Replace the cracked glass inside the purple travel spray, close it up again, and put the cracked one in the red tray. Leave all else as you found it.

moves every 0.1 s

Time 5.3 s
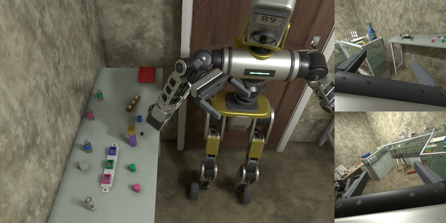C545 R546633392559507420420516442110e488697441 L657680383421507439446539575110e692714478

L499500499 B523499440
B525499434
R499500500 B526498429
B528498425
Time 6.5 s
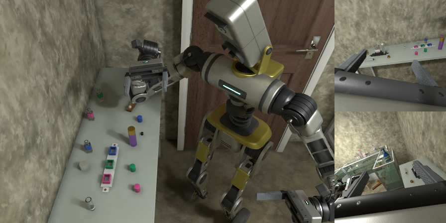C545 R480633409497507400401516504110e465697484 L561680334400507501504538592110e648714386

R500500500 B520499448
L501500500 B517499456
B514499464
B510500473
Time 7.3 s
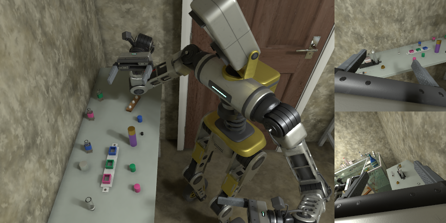C545 R466633420480507402404516521110e464697496 L534680332402507518519539590110e628714369

hold
L500500500
hold
hold
R493489498503504500460
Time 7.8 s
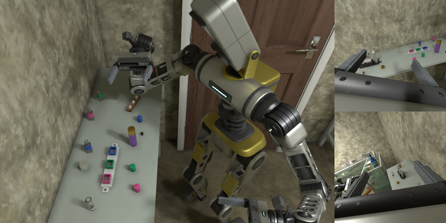C545 R465633419479508402404516522109e464697496 L534680332402507518519539590110e628714369

R485479495507508499460
R482479494509511498468
R482484496510513498500
R485491500511514497500
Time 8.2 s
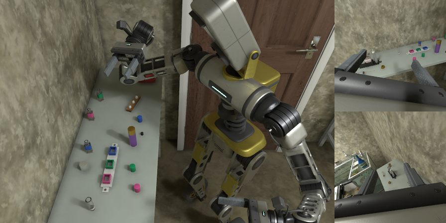C545 R458625417463522410410514540064e455678492 L534680332402507518519539590110e628714369

R488499502511515497500
R491507503510515496500e495470502
R494513504510515495500e496471511
R496519507510514495500e498474515
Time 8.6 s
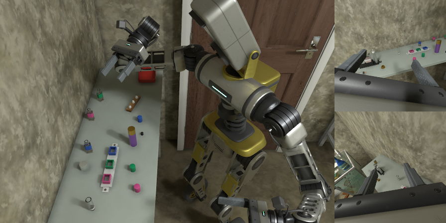C545 R454628419446538425422511562064e452664493 L534680332402507518519539590110e628714369

R498523508510514494500e499476515
R500528508509514493500e500479511
R502531509509515493500e501481508
R503535510508515492500e501484508
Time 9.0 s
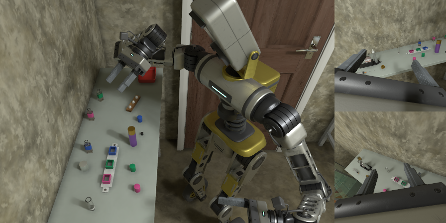C545 R454641423436553445440508579064e452655498 L534680332402507518519538590110e628714369

R504537511508514492500e502486505
R506539512507514491500e502488503
R508542512507515491500e500491501
R508544512506515490500e501492500
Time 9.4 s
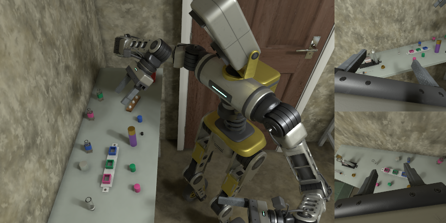C545 R457659428434567467460506591064e453650500 L534680332402507518519539590110e628714369

R510546512506514490500e501491501
R511547513505514490500e502491499
R512548513504515490500e500493499
R511547512503514490500e501492498
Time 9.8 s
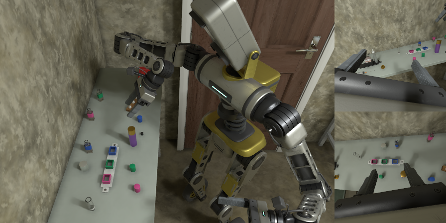C545 R461681434439578486482503598064e453646500 L534680332402507518519539590110e628714369

R511544511503513490500e501491497
R510538510502511491500e501492498
R509532508502509493500e500493497
R508529508501508494500e499502497
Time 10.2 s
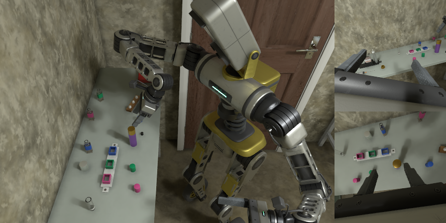C545 R465697438447585498498501600064e454643498 L534680332402507518519538590110e628714369

R508528507501507494500
R508528507501507494500
R507526506500507495500
R505516504500505497500
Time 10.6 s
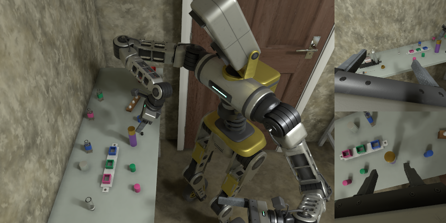C545 R469708441454589504509500600064e453649497 L534680332402507518519538590110e628714369

hold
R500500500
hold
R499501500
R493510500
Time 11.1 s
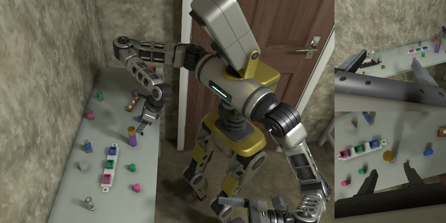C545 R469709441455589504510500600064e452650497 L534680332402507518519539590110e628714369

R488519500
R485525501
R485527502
R486527502e501511505
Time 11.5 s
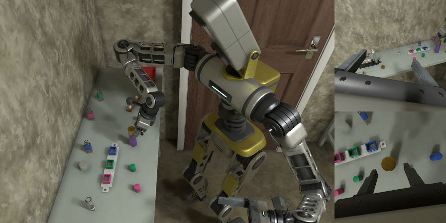C545 R462721442455589505510500600064e453655500 L534680332402507518519538590110e628714369

R487526501e500507504
R489522501e501508504
R492516501
R496508501
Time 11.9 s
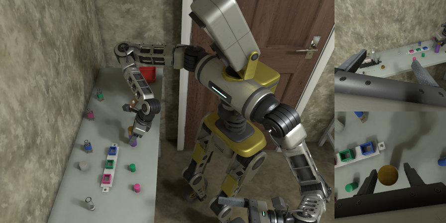C545 R457729442455589504510500600064e453659502 L534680332402507518519538590110e628714368

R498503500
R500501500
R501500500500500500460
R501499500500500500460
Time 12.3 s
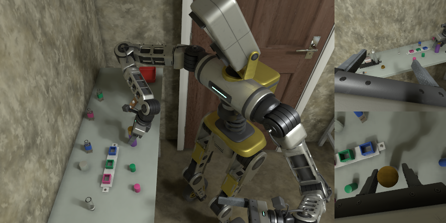C545 R457730442455589504510500600040e453659502 L534680332402507518519539590110e628714368

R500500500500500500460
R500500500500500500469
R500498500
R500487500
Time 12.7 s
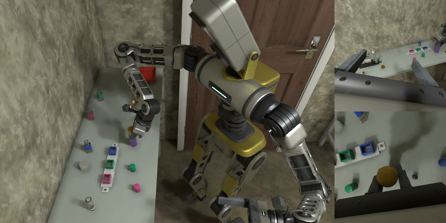C545 R457729442455589505510500600031e453659502 L534680332402507518519538590110e628714368

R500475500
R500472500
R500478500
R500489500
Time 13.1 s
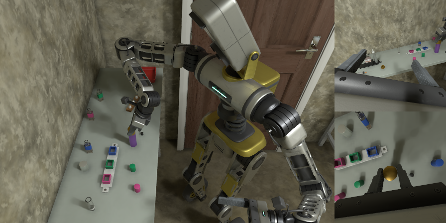C545 R457718442455589504510500600032e453654504 L534680332402507518519539590110e628714368

hold
R500500500
R500499500
R500499500500500500533
hold
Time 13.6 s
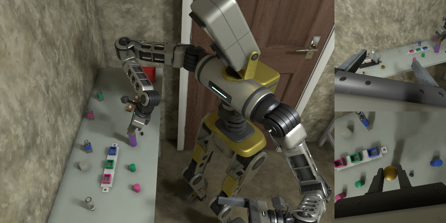C545 R457718442455589504510500600032e453654504 L534680332402507518519538590110e628714368

hold
hold
hold
hold
R500513499
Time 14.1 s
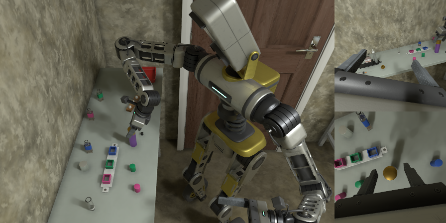C545 R457718442455589504510500600064e453654504 L534680332402507518519539590110e628714368

R500526499e498510495
R500527500e498508495
R500521500e500509496
R500512500e500507498
